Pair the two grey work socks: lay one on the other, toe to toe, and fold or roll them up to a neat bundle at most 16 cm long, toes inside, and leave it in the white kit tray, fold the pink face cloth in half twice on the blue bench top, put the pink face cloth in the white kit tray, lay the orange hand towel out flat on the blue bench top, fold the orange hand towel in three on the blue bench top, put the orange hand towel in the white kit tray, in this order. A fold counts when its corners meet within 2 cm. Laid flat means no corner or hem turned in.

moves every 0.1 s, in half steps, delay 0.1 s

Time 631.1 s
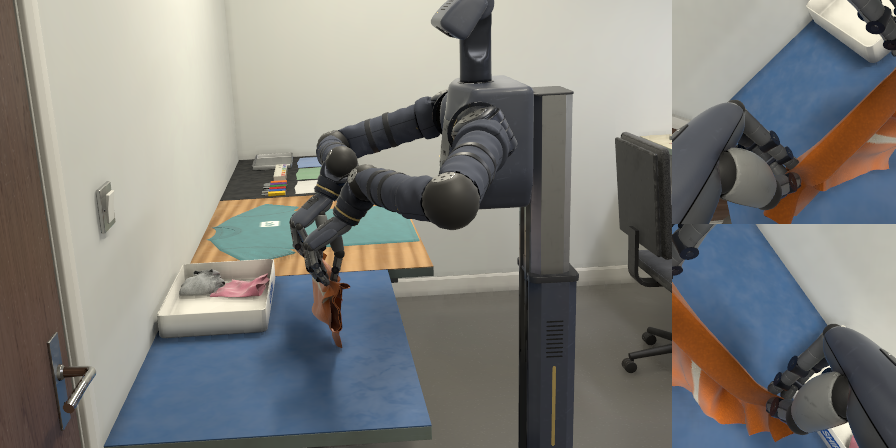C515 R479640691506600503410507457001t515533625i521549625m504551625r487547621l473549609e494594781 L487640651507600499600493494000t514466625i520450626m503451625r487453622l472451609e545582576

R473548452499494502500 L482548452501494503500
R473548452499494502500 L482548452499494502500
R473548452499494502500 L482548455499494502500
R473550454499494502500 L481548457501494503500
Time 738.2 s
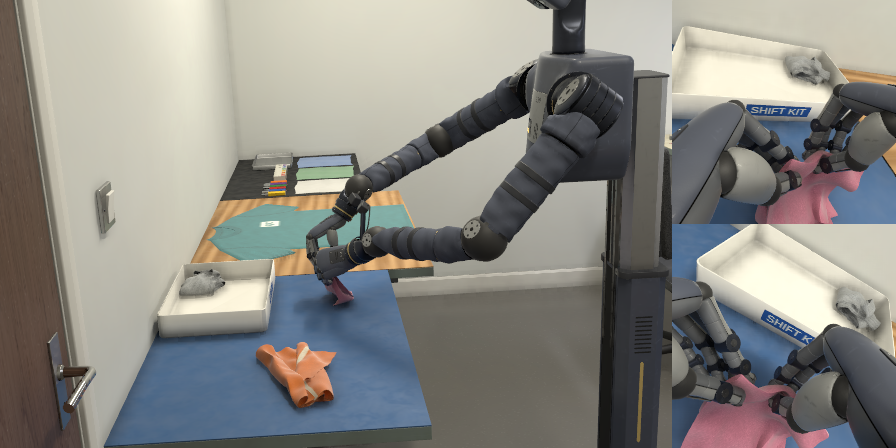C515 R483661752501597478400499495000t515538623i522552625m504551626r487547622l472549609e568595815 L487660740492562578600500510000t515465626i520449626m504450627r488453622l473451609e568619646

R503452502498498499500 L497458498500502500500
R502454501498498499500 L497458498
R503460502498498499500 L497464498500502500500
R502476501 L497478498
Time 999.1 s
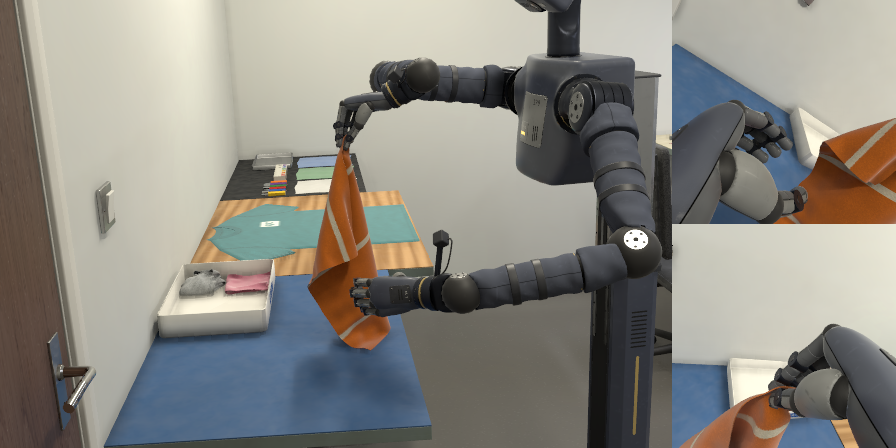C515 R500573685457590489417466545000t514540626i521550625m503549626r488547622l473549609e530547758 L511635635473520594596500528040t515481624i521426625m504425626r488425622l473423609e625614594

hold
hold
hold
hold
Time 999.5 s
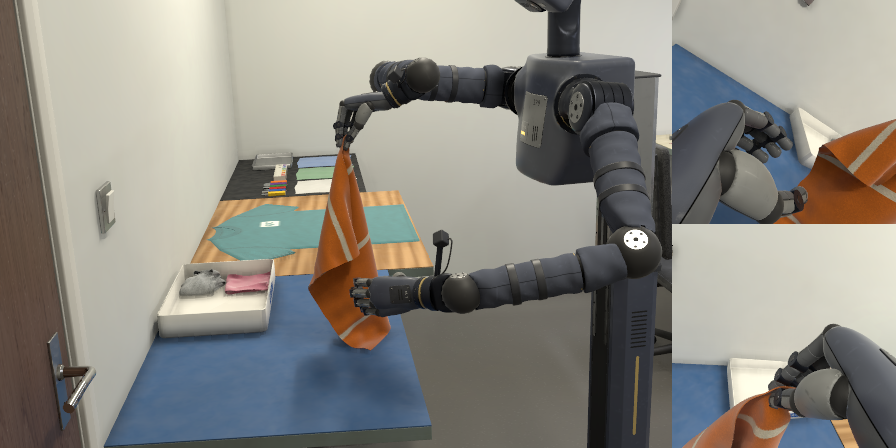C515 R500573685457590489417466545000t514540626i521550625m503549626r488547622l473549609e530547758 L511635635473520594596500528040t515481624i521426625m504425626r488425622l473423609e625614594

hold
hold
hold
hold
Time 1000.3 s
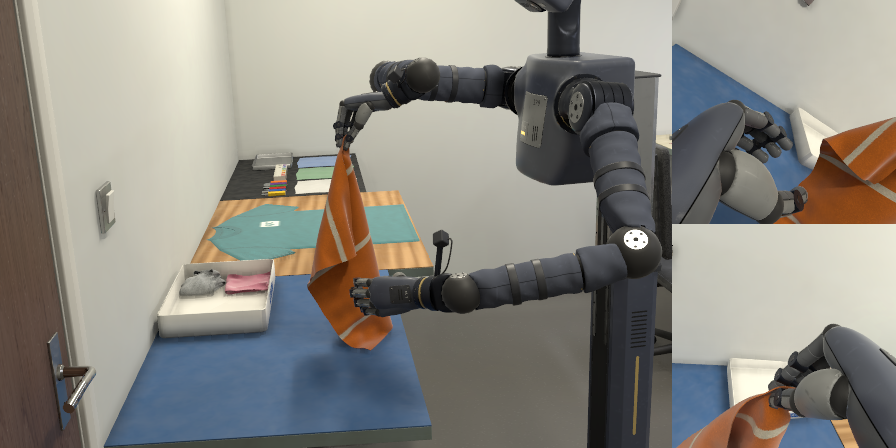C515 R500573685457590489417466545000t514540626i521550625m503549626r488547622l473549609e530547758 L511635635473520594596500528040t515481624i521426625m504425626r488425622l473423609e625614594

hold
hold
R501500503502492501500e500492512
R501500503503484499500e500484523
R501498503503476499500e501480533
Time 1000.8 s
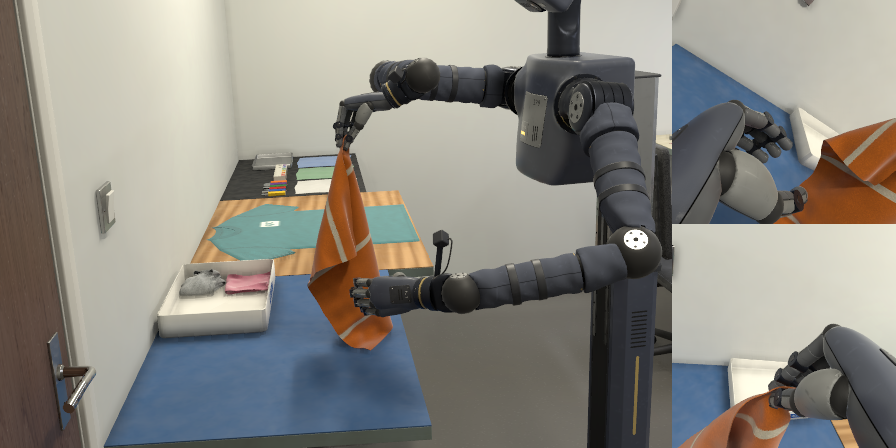C515 R500573685457590488416466541000t514540626i521550625m503549626r488547622l473549609e530546761 L511635635473520594596500528040t515481624i521426625m504425626r488425622l473423609e625613594

R501500503504470498500
R501500503505468496500e502492545
R501500503504466498500
R501500503504466498500t502516495i499491497
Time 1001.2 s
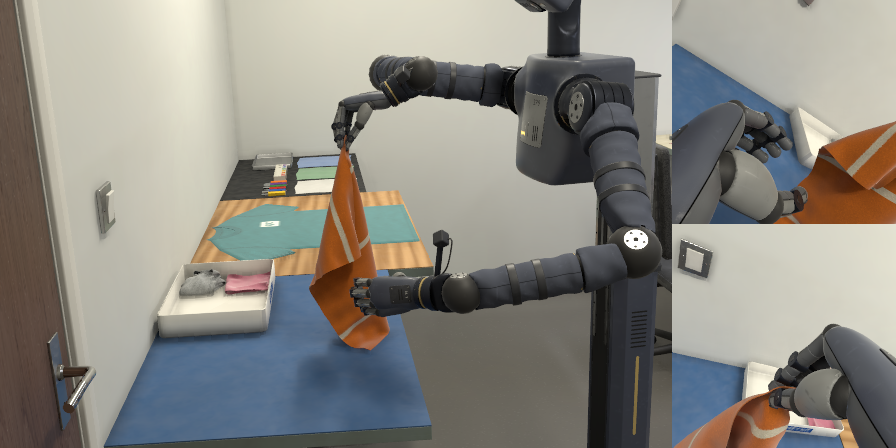C515 R500573685463591482408466520000t514540626i521551625m503549626r488547622l473549609e531544771 L511635635473520594596500528040t515481624i521426625m504425626r488425622l473423609e625614594

R499500502504466498500t502515496i500492498
R500500500504464498500
R502500501505464499500t502516495i499491497
R499500502505466499500
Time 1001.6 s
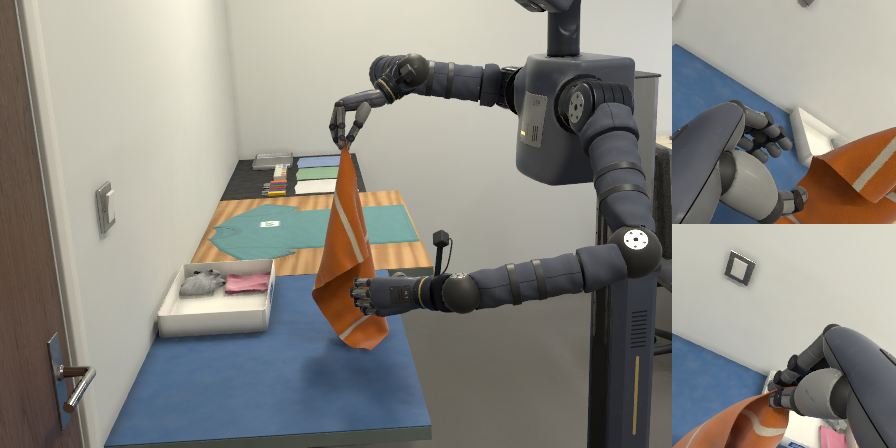C515 R500573685470592476406468494000t514539626i522550626m503549626r488547622l473549609e531546780 L511635635473520594596500528040t515481624i521426625m504425626r488425622l473423609e625614594

R499500502504466498500
R499500502504466498500t502515495i499492497
R499500502504466498500
R499500502504466498500
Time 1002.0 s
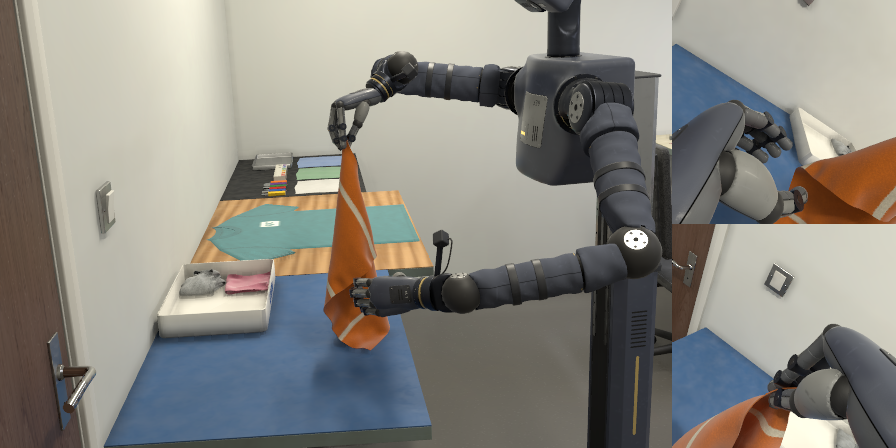C515 R501573685478594473410470468000t514540626i522550626m503549626r488547622l473549609e533548788 L511635635473520594596500528040t515481624i521426625m504425626r488425622l473423609e625614594

R499500502505466499500
R500498500505466499500t502515496
R500498500504466498500
R499498502504468498500
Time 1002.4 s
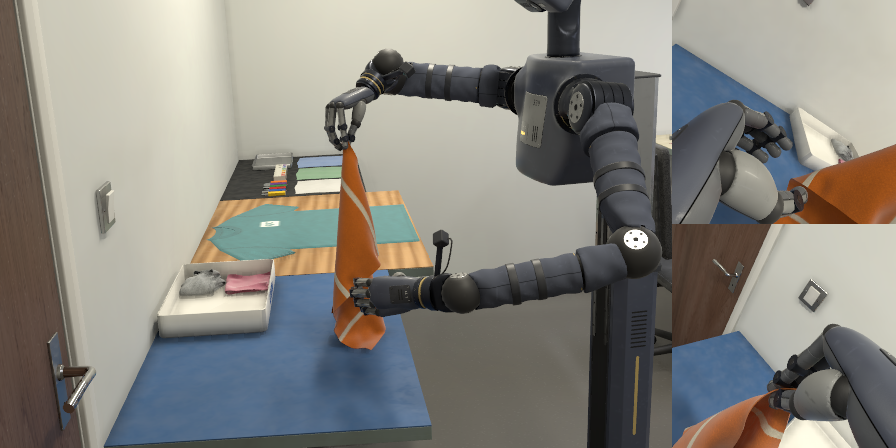C515 R501573685487595472421473445000t514539626i522550625m503549626r488547622l473549609e534549793 L511635635473520594596500528040t515481624i521426625m504425626r488425622l473423609e625614594

R500500500504468498500
R500500500503474499500
R498500499503480499500
hold
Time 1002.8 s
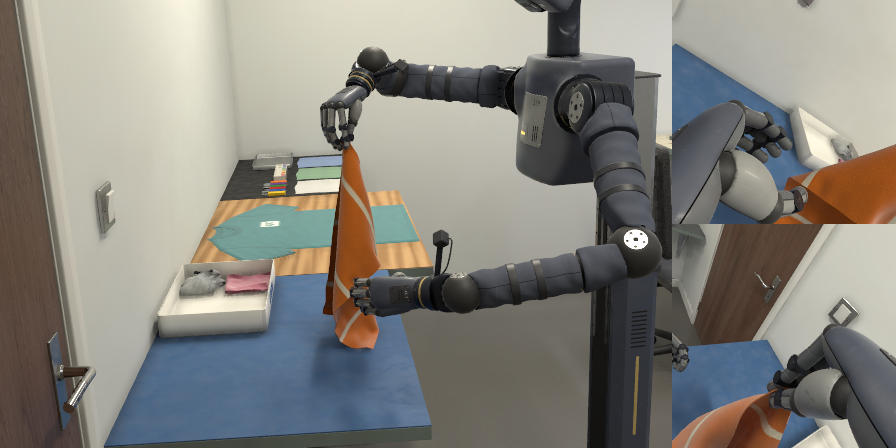C515 R501573685494596473434475429000t514540626i522550626m503549626r488547622l473549609e534551794 L511635635473520594596500528040t515481624i521426625m504425626r488425622l473423609e625614594

hold
R502498501
hold
hold
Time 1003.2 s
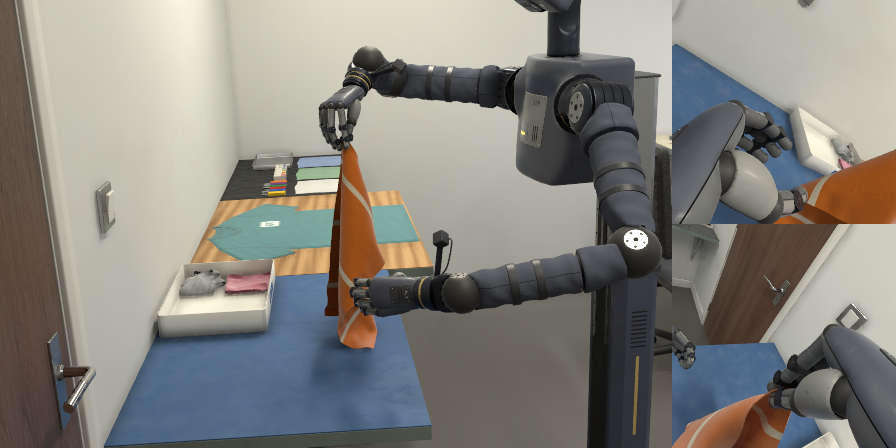C515 R501573685495596473436476427000t514540626i522550626m503549626r488547622l473549609e534551794 L511635635473520594596500528040t515481624i521426625m504425626r488425622l473423609e625614594

hold
hold
hold
hold
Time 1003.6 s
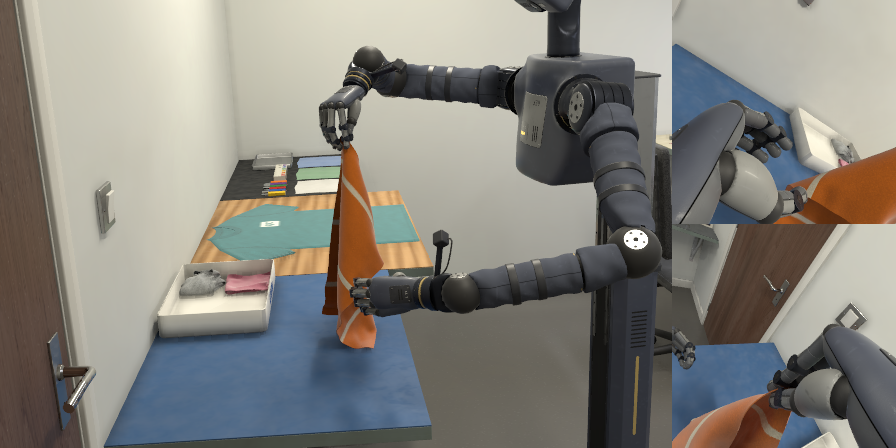C515 R501573685495596473436476427000t514540626i522550626m503549626r488547622l473549609e534551794 L511635635473520594596500528040t515481624i521426625m504425626r488425622l473423609e625614594

hold
hold
hold
hold
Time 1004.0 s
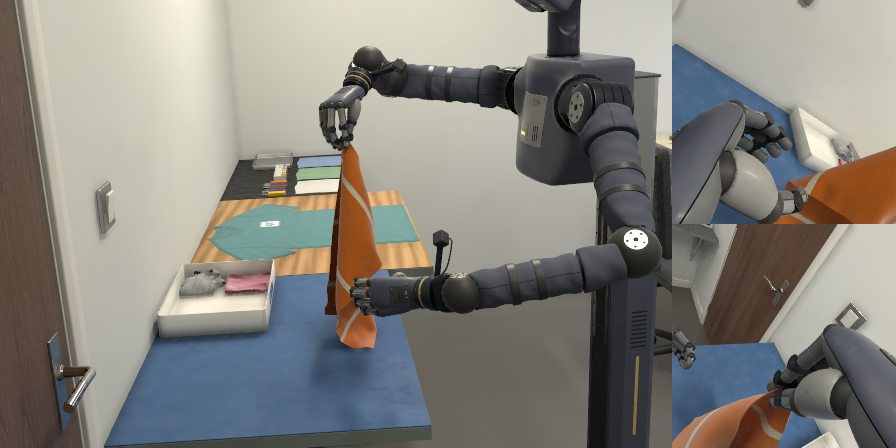C515 R501573685495596473436476427000t514540626i522550626m503549626r488547622l473549609e534551794 L511635635473520594596500528040t515481624i521426625m504425626r488425622l473423609e625614594

hold
hold
hold
hold
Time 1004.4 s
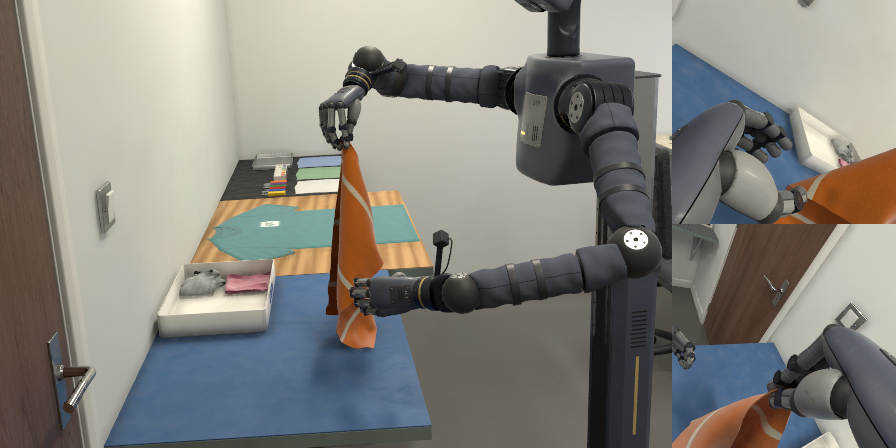C515 R501573685495596473436476427000t514540626i522550626m503549626r488547622l473549609e534551794 L511635635473520594596500528040t515481624i521426625m504425626r488425622l473423609e625614594

hold
hold
hold
hold
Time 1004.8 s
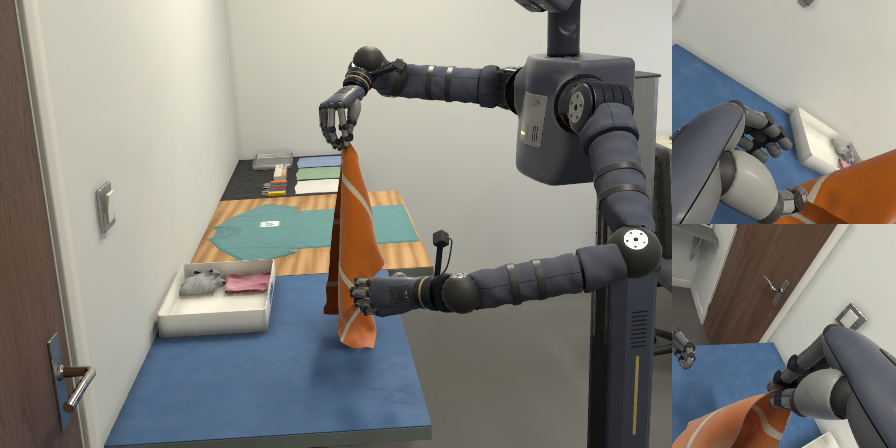C515 R501573685495596473436476427000t514540626i522550626m503549626r488547622l473549609e534551794 L511635635473520594596500528040t515481624i521426625m504425626r488425622l473423609e625614594

hold
hold
hold
hold
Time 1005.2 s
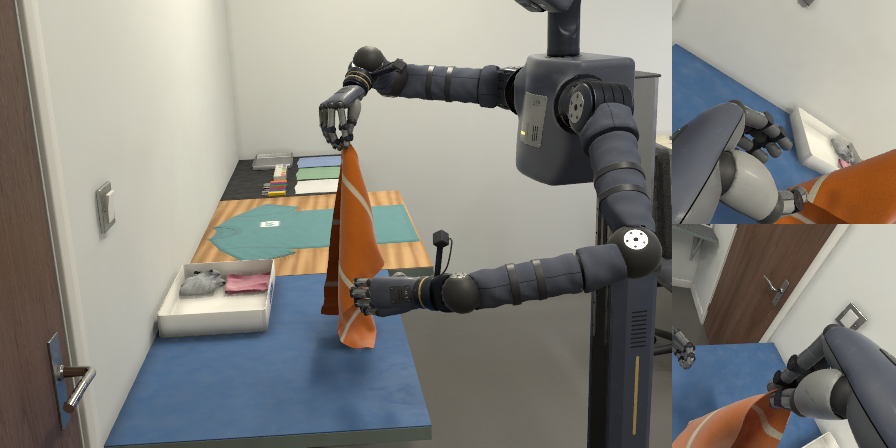C515 R501573685495596473436476427000t514540626i522550626m503549626r488547622l473549609e534551794 L511635635473520594596500528040t515481624i521426625m504425626r488425622l473423609e625614594

hold
hold
hold
hold
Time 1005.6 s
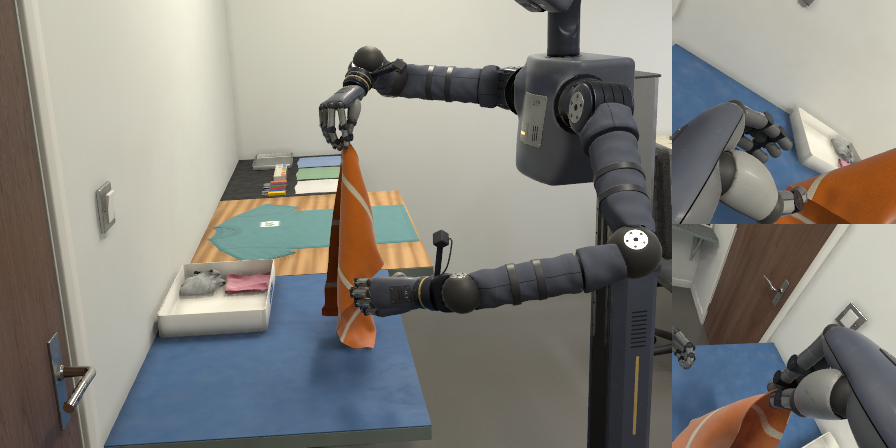C515 R501573685495596473436476427000t514540626i522550626m503549626r488547622l473549609e534551794 L511635635473520594596500528040t515481624i521426625m504425626r488425622l473423609e625614594

hold
hold
hold
hold
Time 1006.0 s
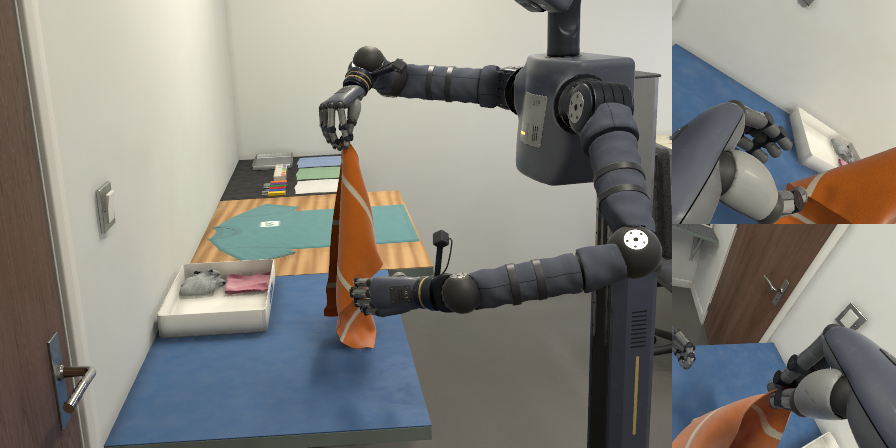C515 R501573685495596473436476427000t514540626i522550626m503549626r488547622l473549609e534551794 L511635635473520594596500528040t515481624i521426625m504425626r488425622l473423609e625614594

hold
hold
hold
hold
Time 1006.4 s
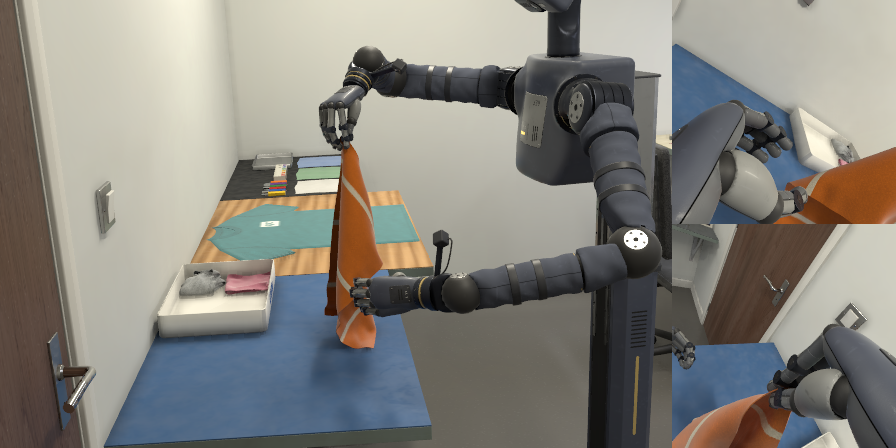C515 R501573685495596473436476427000t514540626i522550626m503549626r488547622l473549609e534551794 L511635635473520594596500528040t515481624i521426625m504425626r488425622l473423609e625614594

hold
hold
hold
hold
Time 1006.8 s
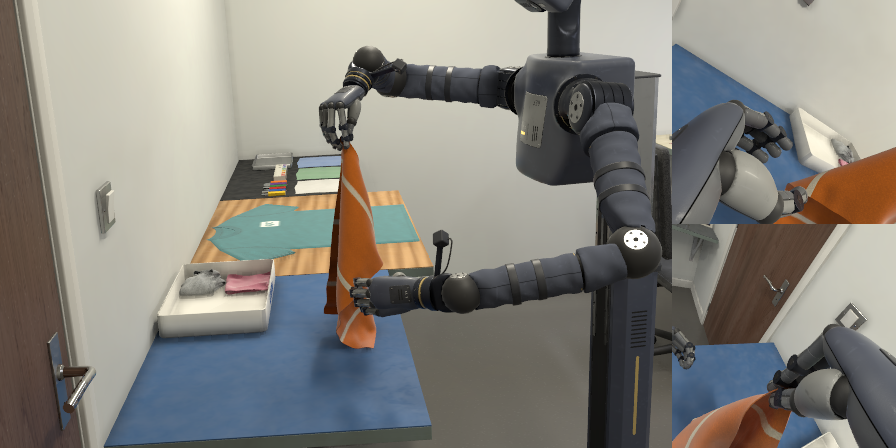C515 R501573685495596473436476427000t514540626i522550626m503549626r488547622l473549609e534551794 L511635635473520594596500528040t515481624i521426625m504425626r488425622l473423609e625614594

hold
R497496501508498498500
R496490500516496493500
R494486499524494486500
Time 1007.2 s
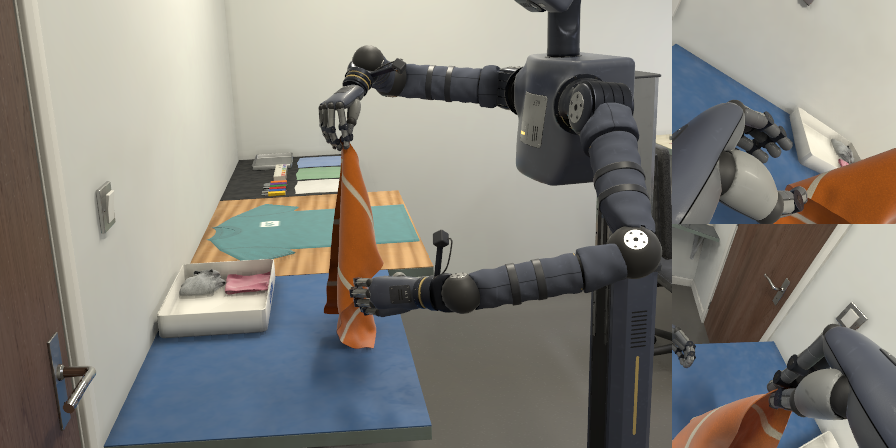C515 R500572686496597477437480425000t514540626i522550626m503549626r488547622l473549609e534548791 L511635635473520594596500528040t515481624i521426625m504425626r488425622l473423609e625614594

R494486499530494485500
R495486497532494484500t502516495
R492488498533494482500t502517494i498491496m501494497
R491492499533494482500t502515495i498492497
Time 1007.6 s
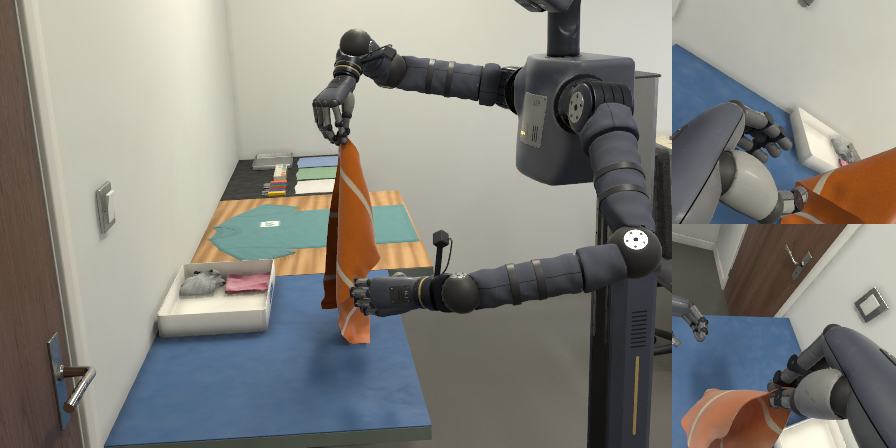C515 R499570686509600499439505421000t514540626i522550626m503550626r488547622l473549609e532541778 L511635635473520594596500528040t515481624i521426625m504425626r488425622l473423609e625614594

R491496499535494484500t503517494i498491496
R492498498535494484500t503519494i499490496
R493498496532494484500t503521493i499489496m501493497
R492502498532494484500t503522492i498488495
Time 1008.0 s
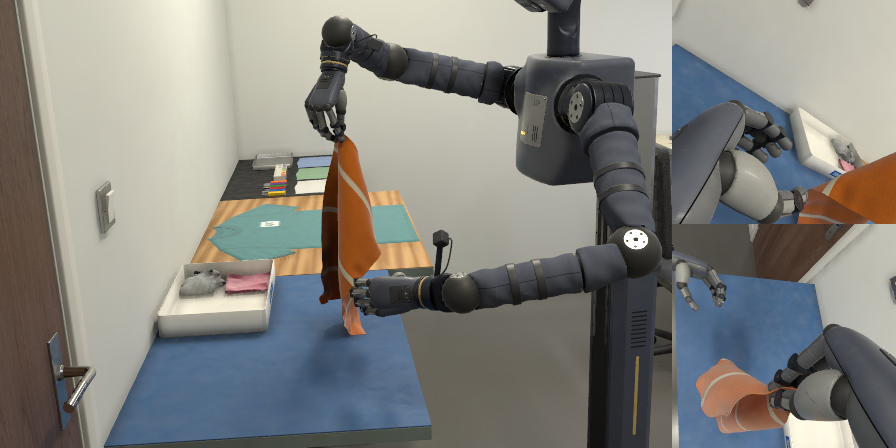C515 R498569687522594525446533423000t514541626i522550626m503550626r488547622l473549609e532536761 L511635635473520594596500528040t515481624i521426625m504425626r488425622l473423609e625614594

R492502498532494484500t503523492i497487495m502492496
R494500499527496486500
R497500498519496491500
R497502501509498496500t503520493i499488495m500492496
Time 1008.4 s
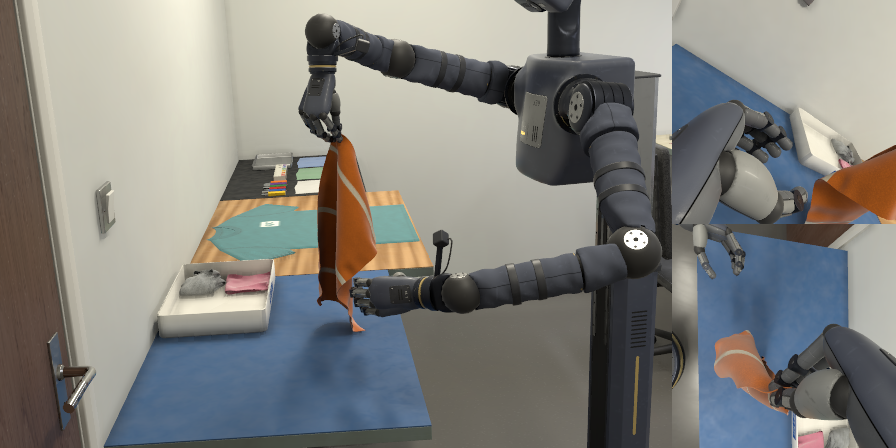C515 R497569687531584545454555430000t513542626i520551626m504550627r488547622l473549609e536534744 L511635635473520594596500528040t515481624i521426625m504425626r488425622l473423609e625614594

R499500502503500499500t502515495i500490496m500493497
Rt502513496i500491497m500494497
hold
hold
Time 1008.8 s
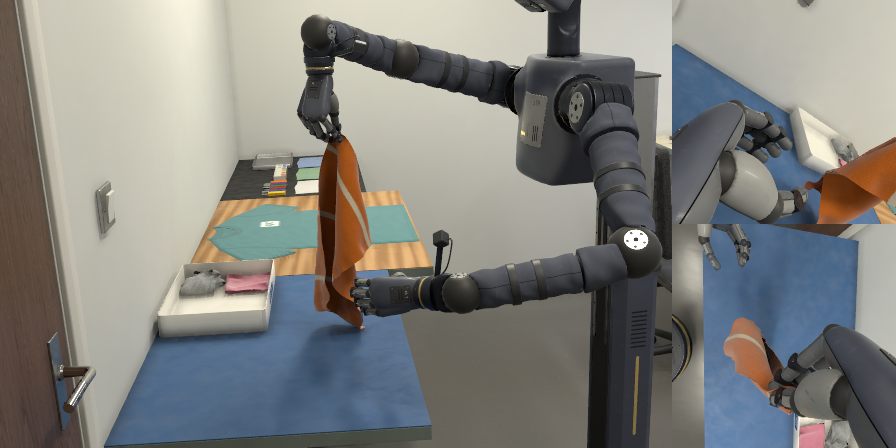C515 R497569687531582548455557432000t514541626i522552626m504550627r488547622l473549609e536534743 L511635635473520594596500528040t515481624i521426625m504425626r488425622l473423609e625614594

hold
hold
hold
R501500503
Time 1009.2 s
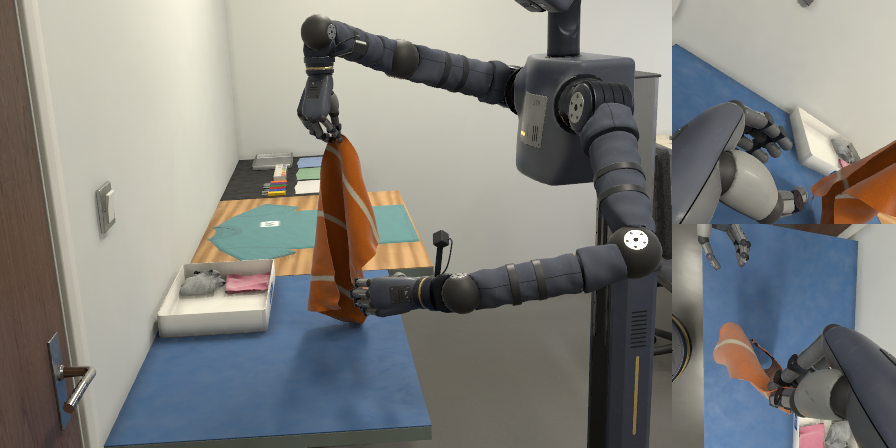C515 R497569687531582548455557432000t514541626i522551626m503550627r488547622l473549609e536534743 L511635635473520594596500528040t515481624i521426625m504425626r488425622l473423609e625614594

hold
hold
hold
hold
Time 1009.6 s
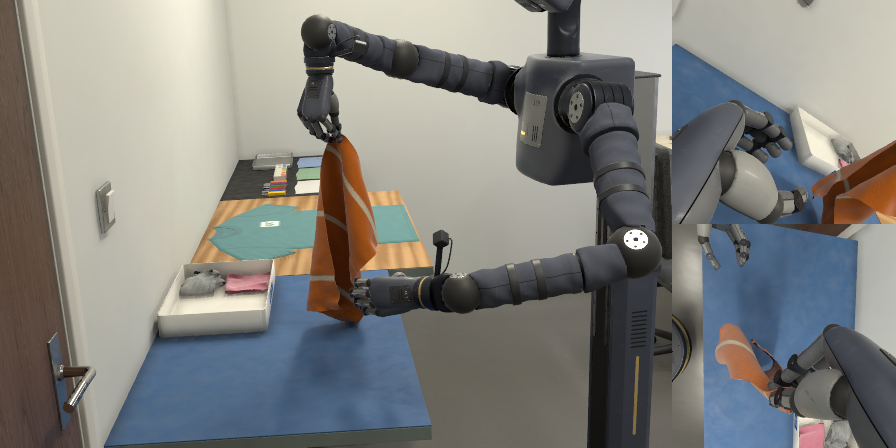C515 R497569687531582548454557432000t514541626i522551626m503550627r488547622l473549609e536534743 L511635635473520594596500528040t515481624i521426625m504425626r488425622l473423609e625614594

hold
hold
hold
hold
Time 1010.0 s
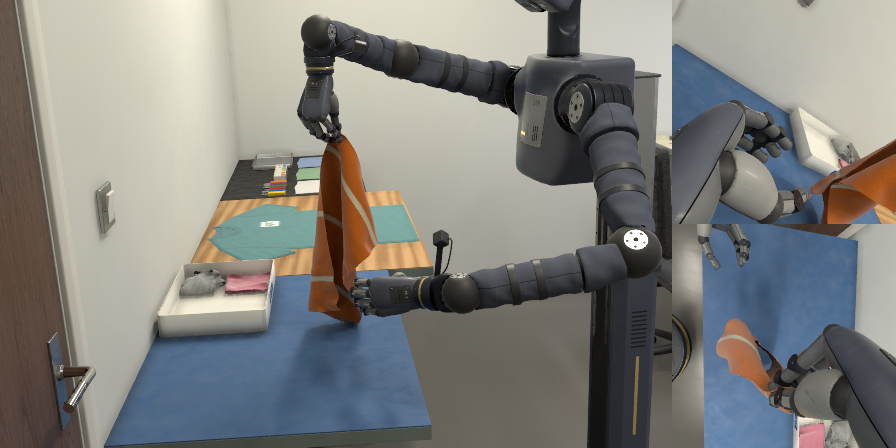C515 R497569687531582548454557432000t514541626i522551626m503550627r488547622l473549609e536534743 L511635635473520594596500528040t515481624i521426625m504425626r488425622l473423609e625614594

hold
hold
hold
hold
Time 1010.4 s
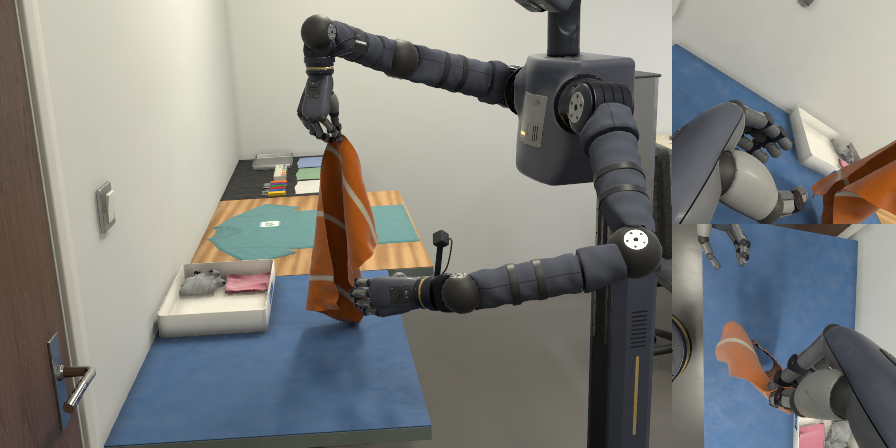C515 R497569687531582548455557432000t514541626i522551626m503550627r488547622l473549609e536534743 L511635635473520594596500528040t515481624i521426625m504425626r488425622l473423609e625614594

hold
hold
hold
hold
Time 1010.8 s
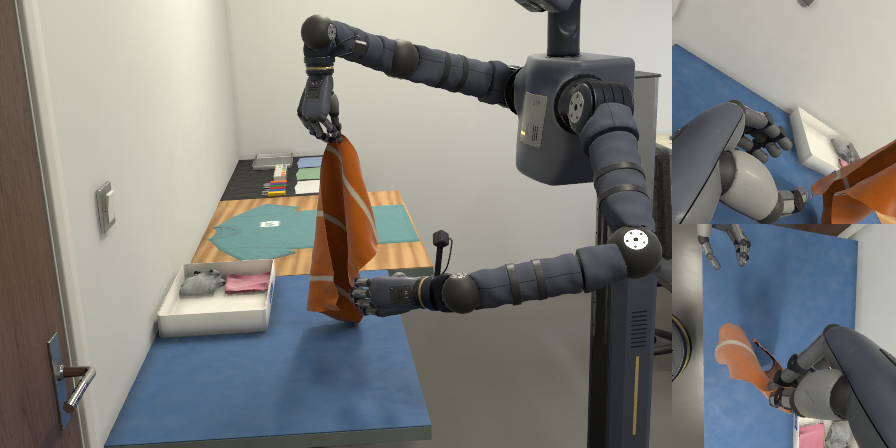C515 R497569687531582548455557432000t514541626i522551626m503550627r488547622l473549609e536534743 L511635635473520594596500528040t515481624i521426625m504425626r488425622l473423609e625614594

hold
hold
hold
hold
